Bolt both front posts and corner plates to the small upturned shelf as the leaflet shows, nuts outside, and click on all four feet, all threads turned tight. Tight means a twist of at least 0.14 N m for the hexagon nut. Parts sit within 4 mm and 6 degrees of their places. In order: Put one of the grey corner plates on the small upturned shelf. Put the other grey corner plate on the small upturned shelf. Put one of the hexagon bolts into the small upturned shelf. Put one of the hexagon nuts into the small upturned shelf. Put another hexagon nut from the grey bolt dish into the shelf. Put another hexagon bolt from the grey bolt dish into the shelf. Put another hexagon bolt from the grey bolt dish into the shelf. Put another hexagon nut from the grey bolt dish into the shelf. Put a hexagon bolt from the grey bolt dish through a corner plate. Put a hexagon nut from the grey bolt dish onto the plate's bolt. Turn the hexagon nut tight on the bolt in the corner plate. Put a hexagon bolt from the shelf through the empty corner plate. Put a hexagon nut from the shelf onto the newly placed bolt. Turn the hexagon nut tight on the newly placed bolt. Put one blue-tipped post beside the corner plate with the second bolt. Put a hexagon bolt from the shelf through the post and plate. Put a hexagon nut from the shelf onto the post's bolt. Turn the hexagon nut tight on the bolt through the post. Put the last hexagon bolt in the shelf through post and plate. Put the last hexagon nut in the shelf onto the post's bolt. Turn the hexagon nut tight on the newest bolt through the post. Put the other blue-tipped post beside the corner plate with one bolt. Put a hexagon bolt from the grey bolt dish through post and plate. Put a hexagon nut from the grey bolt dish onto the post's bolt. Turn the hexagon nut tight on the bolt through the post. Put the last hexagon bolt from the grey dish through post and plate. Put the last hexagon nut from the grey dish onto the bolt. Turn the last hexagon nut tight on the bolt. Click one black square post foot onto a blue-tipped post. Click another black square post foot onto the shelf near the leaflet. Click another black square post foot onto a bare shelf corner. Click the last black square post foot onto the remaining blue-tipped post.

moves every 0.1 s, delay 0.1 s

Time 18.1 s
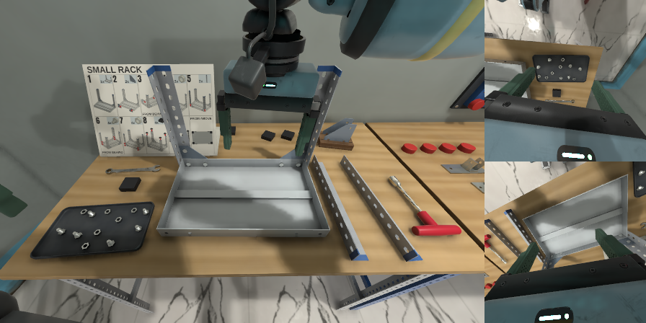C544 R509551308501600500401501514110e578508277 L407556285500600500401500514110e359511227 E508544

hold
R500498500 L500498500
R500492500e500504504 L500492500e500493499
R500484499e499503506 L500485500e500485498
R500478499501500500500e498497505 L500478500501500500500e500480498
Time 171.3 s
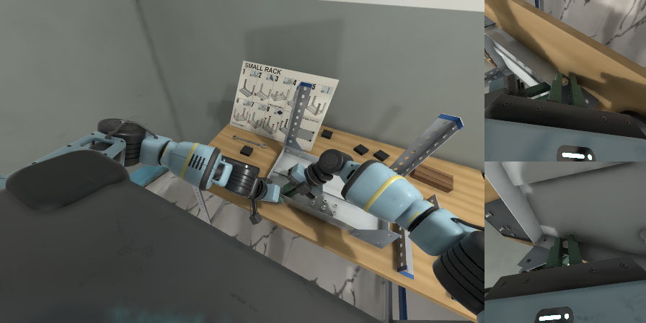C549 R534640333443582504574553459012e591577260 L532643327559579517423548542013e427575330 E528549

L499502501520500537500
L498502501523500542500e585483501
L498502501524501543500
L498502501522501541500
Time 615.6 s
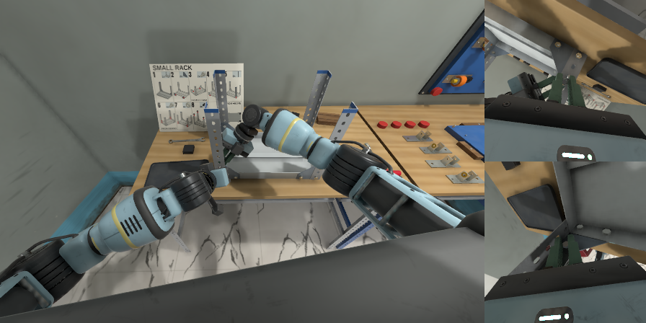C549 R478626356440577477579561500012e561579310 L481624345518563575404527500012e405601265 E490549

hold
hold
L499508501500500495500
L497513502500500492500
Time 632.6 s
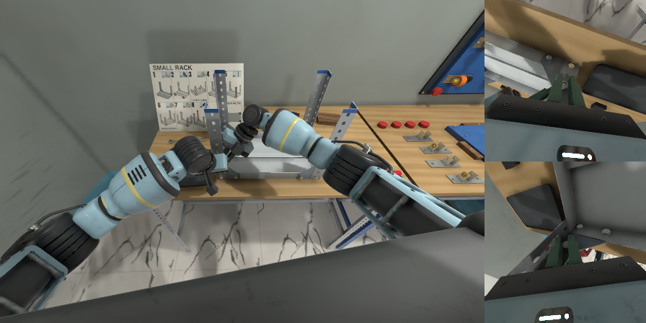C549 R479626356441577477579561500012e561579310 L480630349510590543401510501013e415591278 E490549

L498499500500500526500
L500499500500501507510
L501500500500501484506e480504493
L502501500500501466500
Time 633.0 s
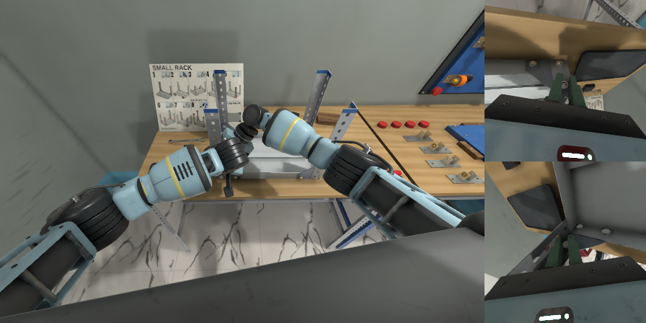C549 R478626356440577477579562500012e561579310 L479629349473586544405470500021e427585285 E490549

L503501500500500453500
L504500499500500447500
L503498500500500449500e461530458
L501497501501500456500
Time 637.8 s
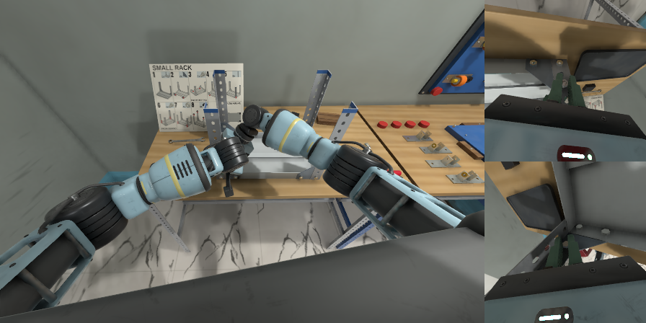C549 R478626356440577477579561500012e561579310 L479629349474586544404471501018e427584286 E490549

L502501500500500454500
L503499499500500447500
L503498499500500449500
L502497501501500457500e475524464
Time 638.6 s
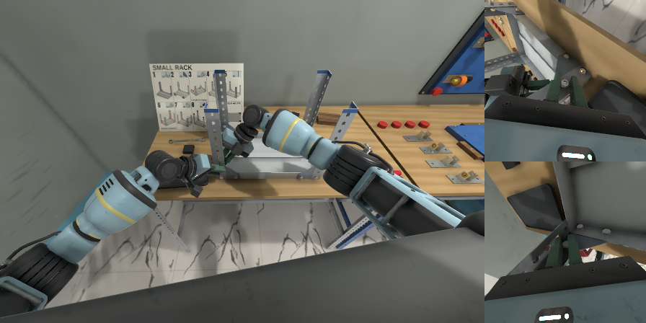C549 R479626356440577477579561500012e562579310 L481629349560567543425566501016e402600264 E490549

L499503499500500547500
L498503499500501553500
L497502499500500551500
L497501499500500544500
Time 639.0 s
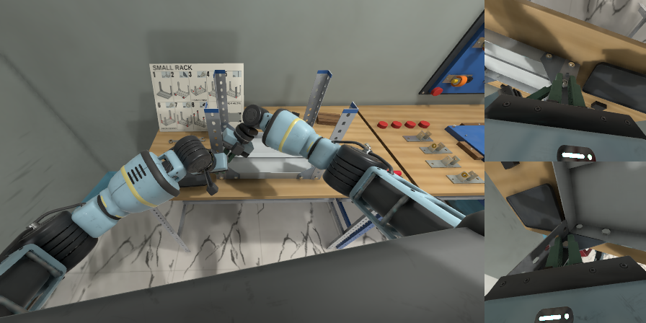C549 R479626356441577477579561500012e561579310 L480630350510589544401510501012e414590279 E490549

L498500499500501526500
L500500499499501507510
L501501499499500484506e481505494
L502501500500500467500
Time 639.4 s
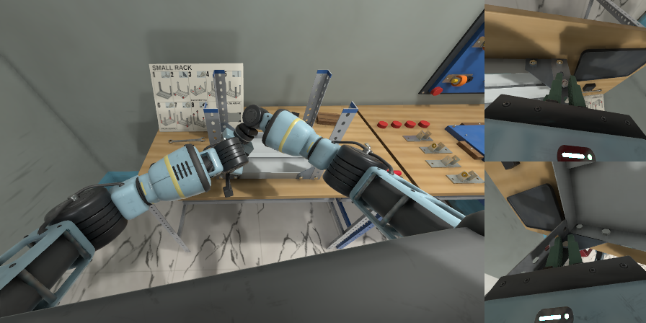C549 R478626356440577477579562500012e561579309 L479629349474586544404470501021e427584285 E490549

L502501500500500453500
L504499500500500447500e451531458
L503498500500500449500e462529457
L501497500501500457500
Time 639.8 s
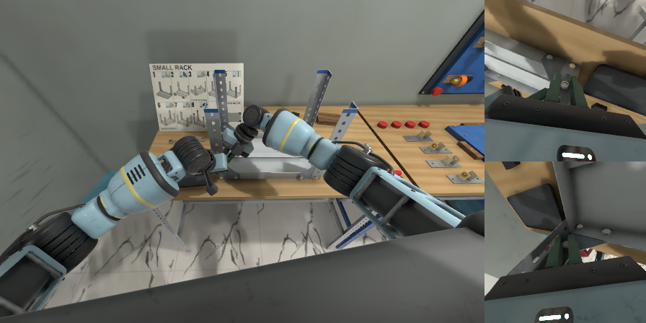C549 R479626356440577477579562500012e562579309 L481630349529586543405532501018e409594274 E490549

L500498501501500474500
L500499501
hold
hold
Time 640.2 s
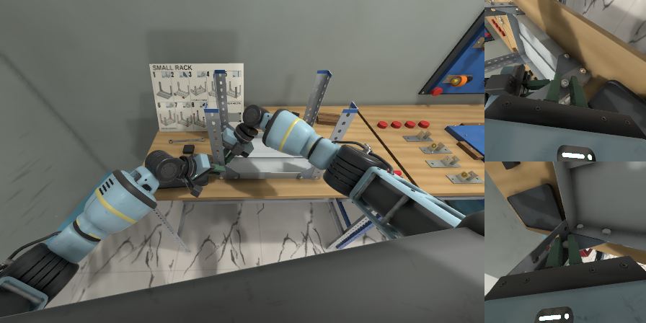C549 R479626356440577477579561500012e561579310 L481629349561567543426567501018e403600264 E490549

hold
hold
L500502499500500517482
L499503499500500535500
L498502501500500547500
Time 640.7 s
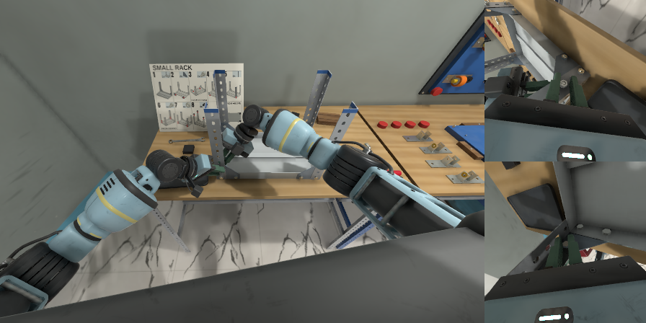C549 R479626356440577477579561500012e562579310 L481630349555572543420560501014e404599266 E490549

L497502501500500553500
L496500501500500551500e550468539
L497499501500500543500e547474529
L498498500501500526500
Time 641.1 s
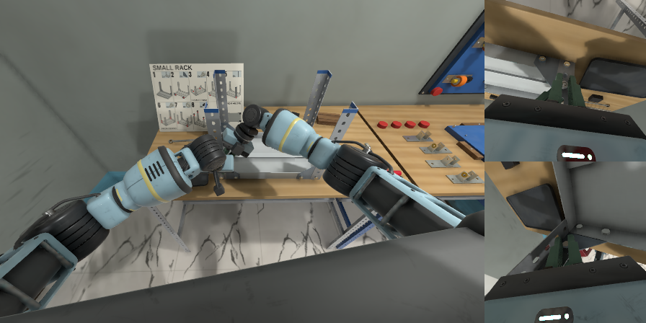C549 R479626356441577477579561500012e561579310 L479630350493590544400492501012e420587282 E490549

L500499500500501506510
L501499501500501484506
L502501500500501467500
L503502499500500453500e449526467
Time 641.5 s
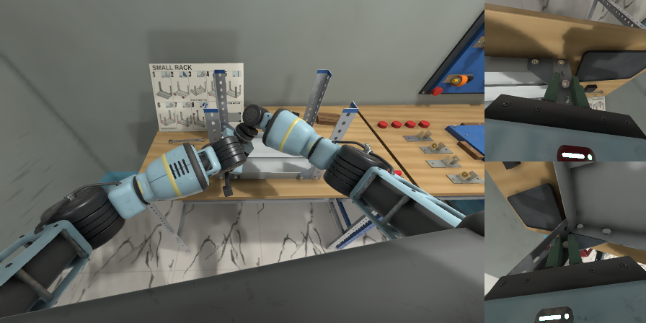C549 R478626356440577477579562500012e561579309 L479629350481588544402479501018e424584285 E490549

L504500499500500446500
L503497500500500448500
L501497500501500457500
L500497501501500474500
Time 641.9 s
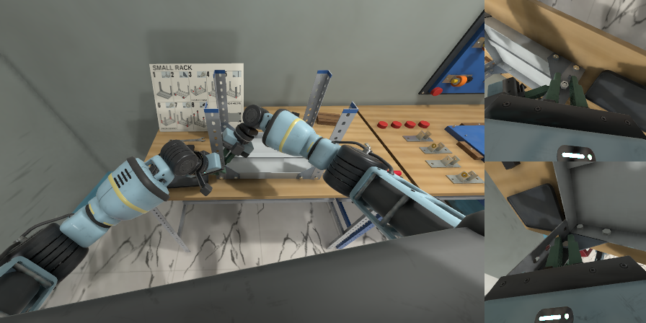C549 R479626356440577477579561500012e562579310 L481630349544579543412548501018e405597269 E490549

L500499501501500493482
L500501500500500515500
L500503499499500533500
L499504499499500547500
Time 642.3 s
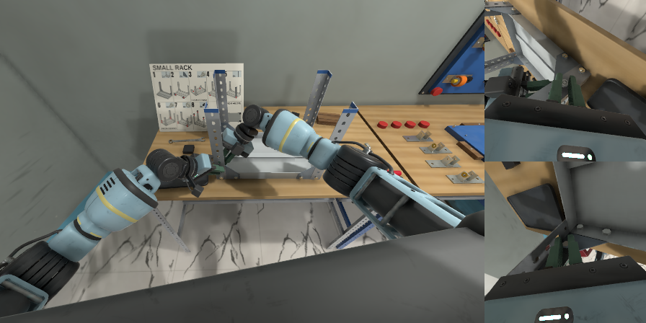C549 R479626356440577477579561500012e562579310 L481629349554572543420559501013e403599266 E490549

L498503499500501554500e543466545
L497502500500501551500
L497501500500500543500
L498501500500500526500
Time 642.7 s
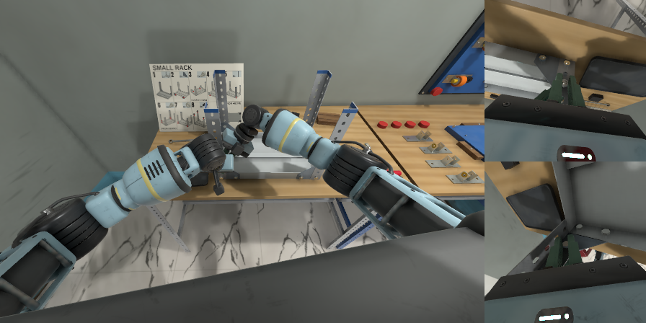C549 R479626356441577477579561500012e561579310 L479630350493590544400492501012e419586283 E490549

L499501500500501507510
L501501499500501485506
L502502499499500467500e460516481
L504502499499500453500
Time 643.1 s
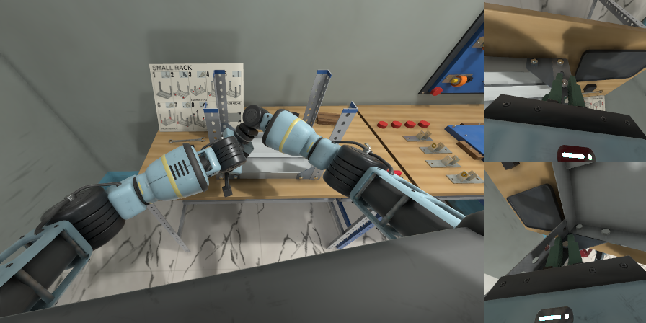C549 R478626356440577477579561500012e561579310 L479629350481587545402478501012e424585285 E490549

L504501499500500446500
L502498500500500449500
L501496501501500457500e475523464
L500497501501499474500
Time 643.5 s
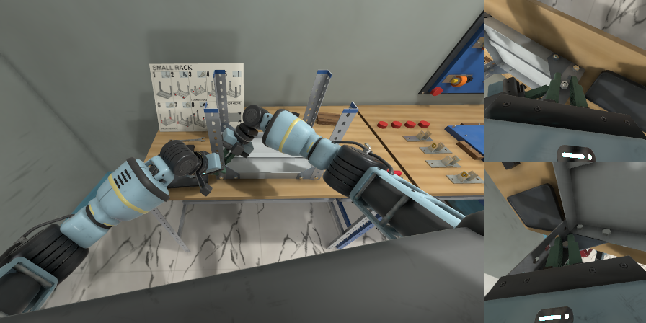C549 R479626356440577477579561500012e562579310 L481630349544579543412548501018e406597269 E490549

L499499501500499493482
L500501500500501515500
L500503500500501533500
L499504500500500547500
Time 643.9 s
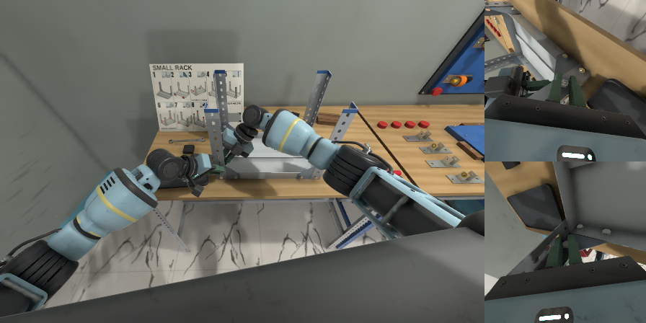C549 R479626356440577477579561500012e561579310 L481630350554572543420560501014e403598266 E490549

L498503500500500554500
L497502500500500552500
L497501500500500543500
L498500500500501526500e530485515
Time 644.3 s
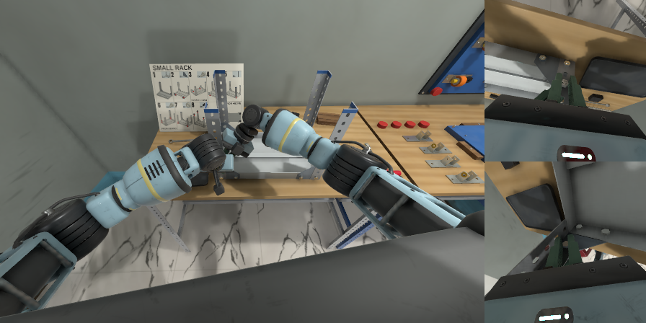C549 R479626356441577477579561500012e561579310 L479630350493590544400492500014e420587283 E490549

L499500500500501507510
L501501500500501485504
L502501500500501467500
L502500500500500453500e449526468
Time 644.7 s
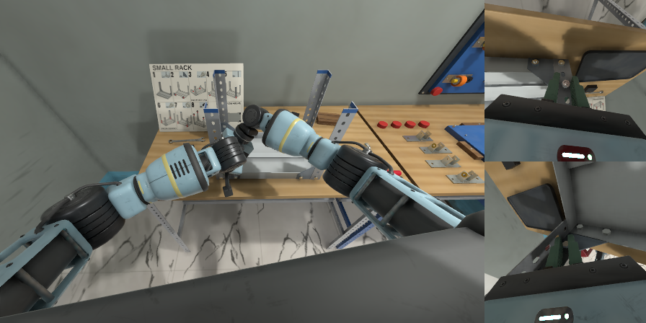C549 R478626356440577477579562500012e561579309 L479630350481588544402479501023e424584285 E490549

L504499499500500447500
L503498500500500449500
L501497500500500457500
L500498501501499474500
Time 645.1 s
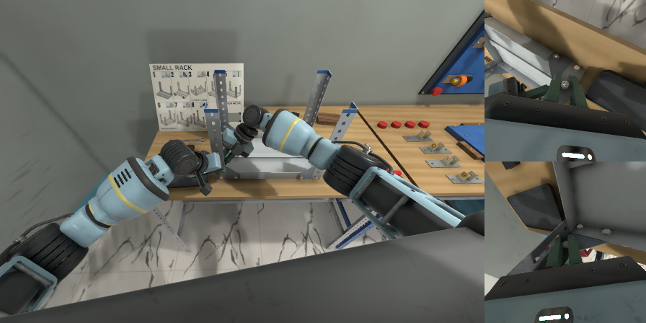C549 R479626356440577477579561500012e562579310 L481630349544579543412548501018e405596269 E490549

L500499501501500493482
L500501500500501515500
L500502499500500534500
L499504499500500547500e528469542
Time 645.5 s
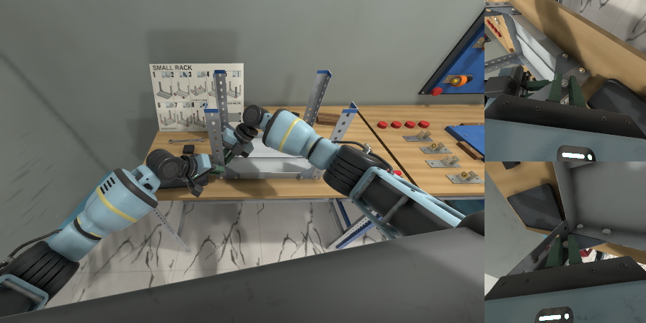C549 R479626356440577477579561500012e561579310 L481629350554572543420560501014e403599266 E490549

L498503500500500553500
L497502500500500552500
L497501500500500544500
L498500500500501526500
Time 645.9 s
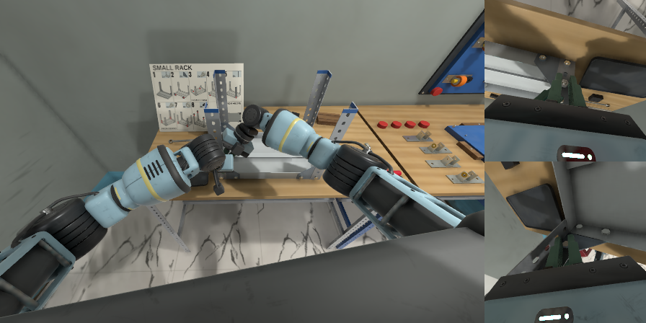C549 R479626356441577477579561500012e561579310 L479630350493589544400492500014e419586283 E490549

L499500500500501507510
L501501500500501485504
L503501500499500467500e460516482
L503501499499500453500
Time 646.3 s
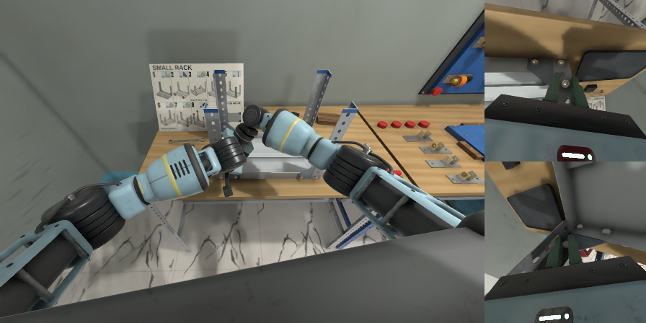C549 R478626356440577477579561500012e561579309 L479630350481588544402478501018e424584285 E490549

L504499499500500447500
L503497500501500449500e461529457
L501497501501500457500
L499498501501500474500
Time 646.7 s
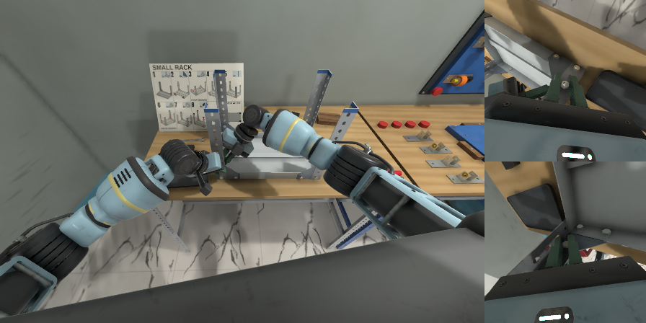C549 R479626356440577477579561500012e562579309 L481630349544579543412548501018e405596270 E490549

L499500500500500493482
L501501500500500515500
L500503500500500534500
L499504500500500547500
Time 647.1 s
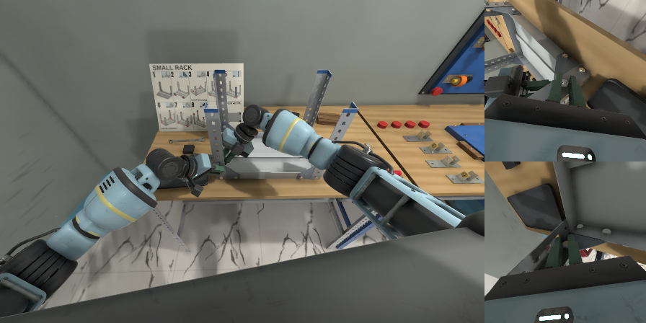C549 R479626356440577477579561500012e562579310 L481629349554572543420560501014e403598266 E490549

L498503500500500553500
L497501500500500551500
L497500500500501544500
L498499500500501526500e531484515
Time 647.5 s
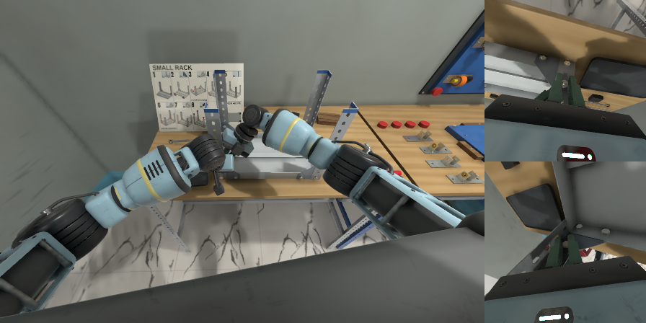C549 R479626356441577477579561500012e561579310 L479630350493590544400492500012e419586283 E490549

L499500500500500507510
L501500500500500485506
L502501500500501467500
L503500500500501453500e447526468
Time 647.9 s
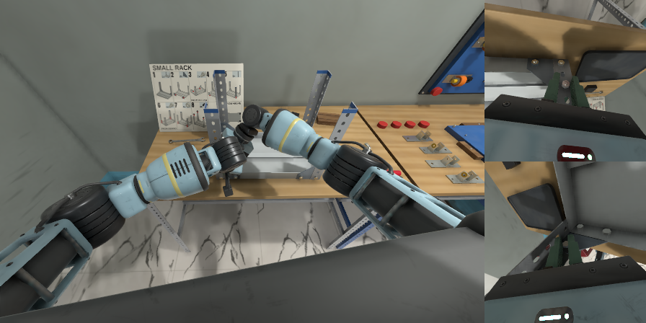C549 R478626356440577477579562500012e561579310 L479630350481588544402478500019e424584285 E490549

L503500499500500447500
L503498500500500449500
L502497501501500457500
L500497501501499474500
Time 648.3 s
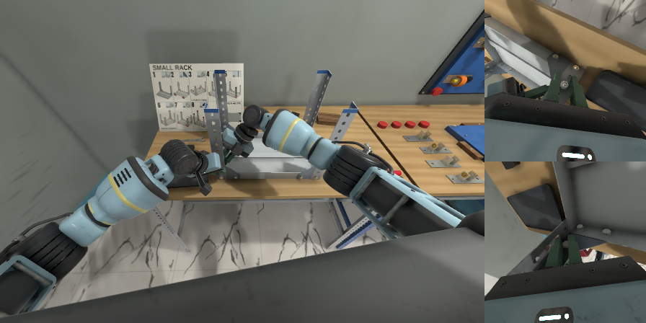C549 R479626356440577477579561500012e562579310 L481630349544579543412548501018e405596270 E490549

hold
hold
L501501500500500500500
L500501500
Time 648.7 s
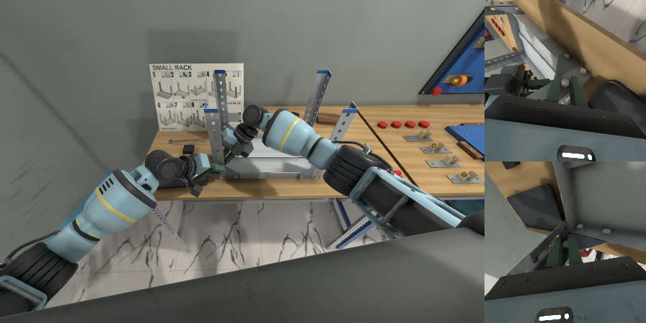C549 R478626356440577477579561500012e561579310 L481629350560567544426567501018e402600264 E490549

hold
L500501500500500503482
L500502499500501517500
L499502499500501533500
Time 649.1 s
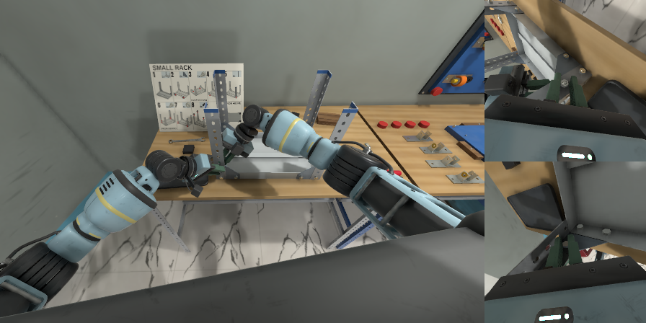C549 R478626356440577477579561500012e561579310 L481630350559568544425566501014e402600264 E490549

L498503499499500546500e528469541
L498503499500500553500
L497501499500500551500
L497500499500500543500
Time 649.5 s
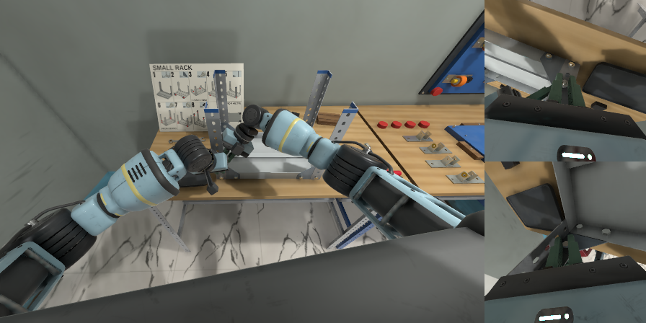C549 R479626356441577477579561500012e561579310 L480630350509589544400510501012e414589279 E490549

L498500499500501526500
L500500499500501507510
L501501499499501484506e480505494
L502501500499500466500
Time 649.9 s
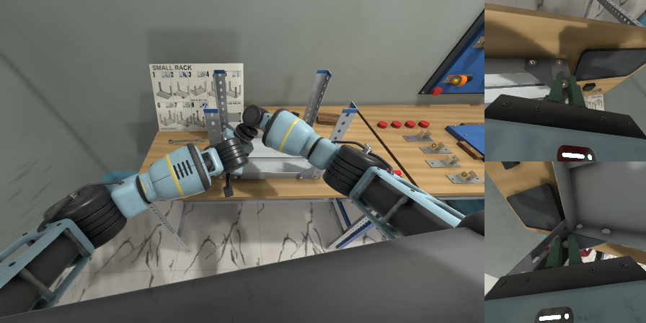C549 R478626356440577477579562500012e561579309 L479630350473585545405470500019e427583286 E490549

L502500500500500453500
L504499499500500447500
L503498500500500449500e461529457
L501497501501500457500
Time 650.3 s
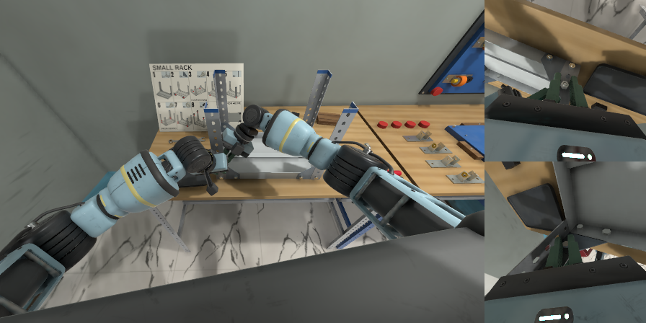C549 R479626356440577477579561500012e562579310 L481630349529586543405531501018e409593274 E490549

L500497501501500474500
L500500500500500493482
L501500500500500515500
L500502500500500533500
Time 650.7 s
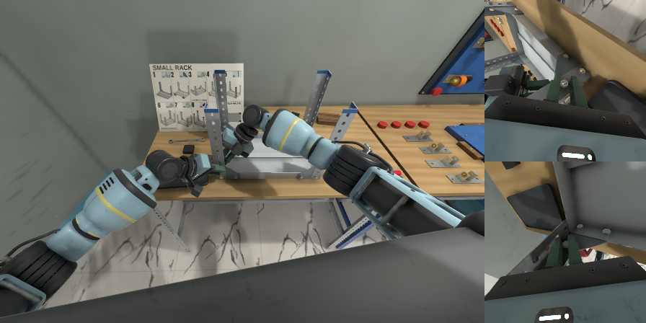C549 R479626356440577477579561500012e561579310 L481630350560568543425566501015e402599265 E490549

L499503499500501546500
L497503500500501553500
L497502500500500551500
L497500500500500543500e549475528
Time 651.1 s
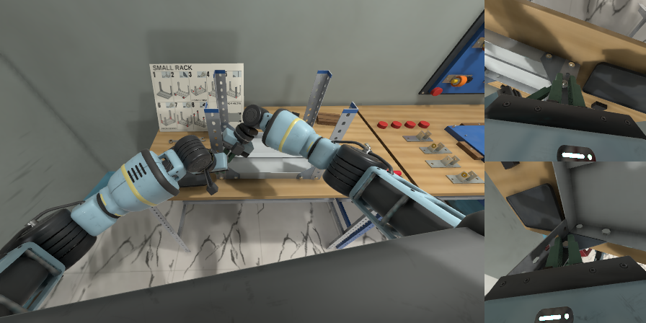C549 R479626356441577477579561500012e561579310 L480630350510589544401510501012e414589279 E490549

L498500500500500526500
L499500500500501507510
L501501499500501485506
L502501499500500467500
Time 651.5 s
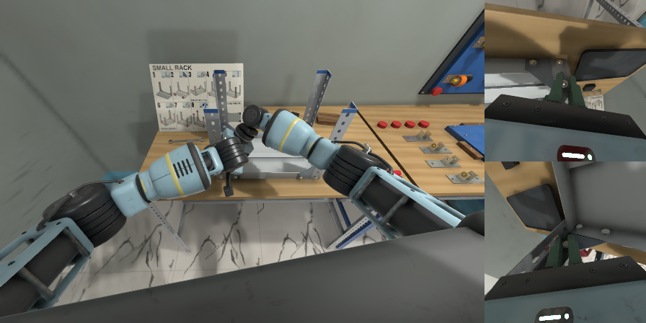C549 R478626356440577477579561500012e561579310 L479630350474586544404471500018e427582286 E490549

L503501500500500453500e448525469
L503499500500500447500
L503497500500500449500
L501497500501500457500
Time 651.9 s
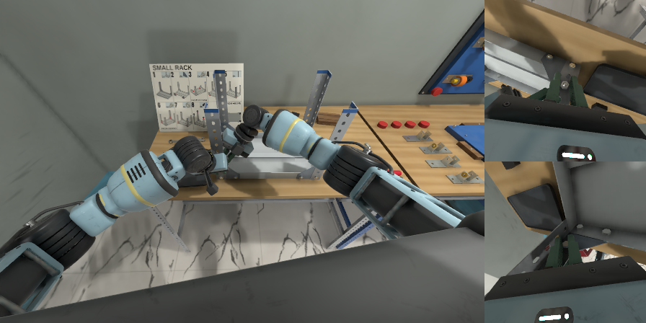C549 R479626356440577477579562500012e562579310 L481630349529586543405531501018e408592274 E490549

L500498501501500474500
L500500501500500493482
L501501500500500515500
L500503499500501533500
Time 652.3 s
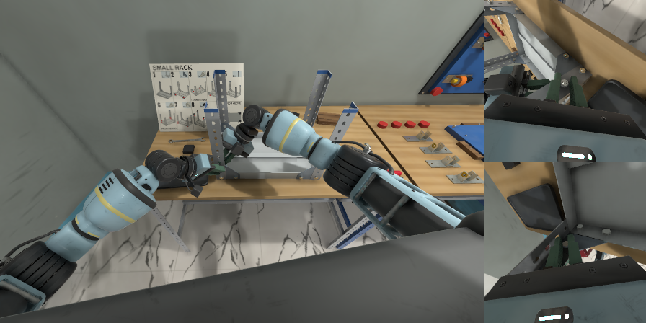C549 R479626356440577477579561500012e562579310 L481629350560568543425566501014e402599265 E490549

L499503499500501547500
L498503499500500554500
L497502499500500551500e551468539
L497501499500500543500
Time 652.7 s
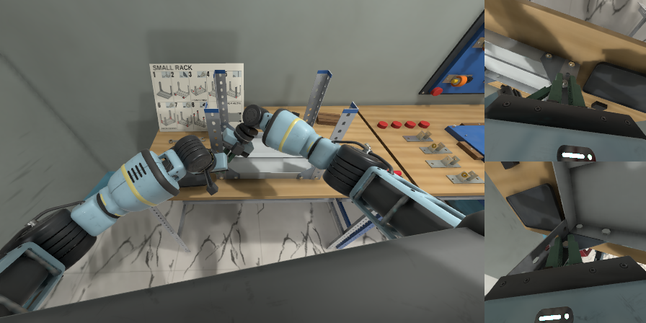C549 R479626356441577477579561500012e561579310 L480630350509589544400510501012e414589279 E490549

L498500499500500526500
L499500499500500507510
L501501499499501485506
L503501499499501467500
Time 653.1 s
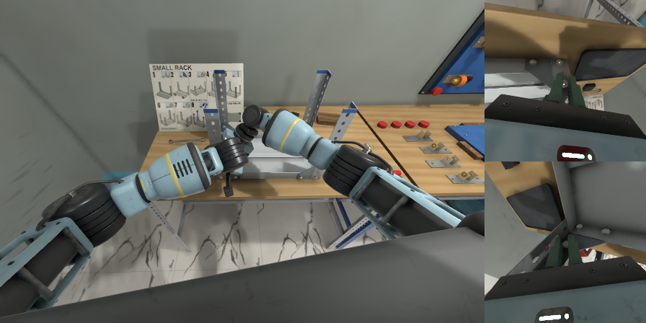C549 R478626356440577477579561500012e561579310 L478629350473585545404470500012e427582286 E490549

L503501500500500453500e448526469
L503500500500500446500
L503498500500500449500
L501496501501500457500
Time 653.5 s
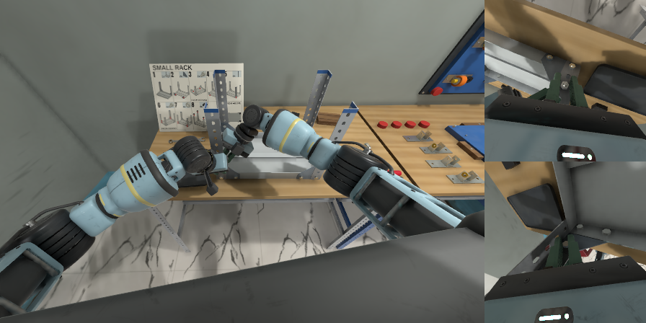C549 R479626356440577477579562500012e562579309 L481630349529586543405532501018e408592274 E490549

L500497501501500474500
L499500501500500494482
L501501500500500516500
L500503499500500533500
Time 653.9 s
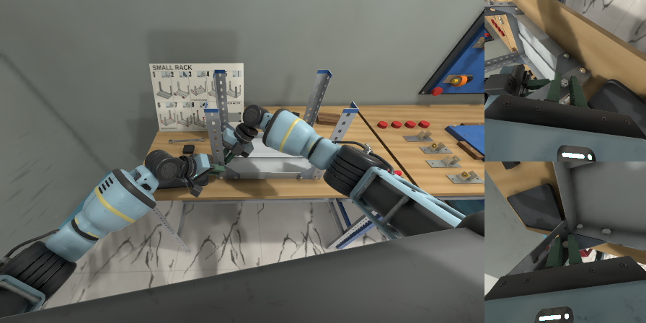C549 R479626356440577477579561500012e562579310 L481629350560568543425566501014e402599265 E490549

L499504499500500546500e529470540
L498504499500500553500e544465545
L497502499500500552500
L497501499500500544500
